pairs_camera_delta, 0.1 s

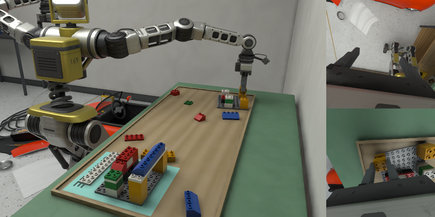R 370 -97 1291, 0 93 37, -21 37 -91, 30. L -633 -409 1564, 0 93 37, 92 14 -35, 110. Base. Camera 1272, 0 -93 -37

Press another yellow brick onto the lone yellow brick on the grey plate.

R: position x=+0 y=+1 z=+0 grip=-30 | base forward=+0 left=+0 turn_left=+0.0
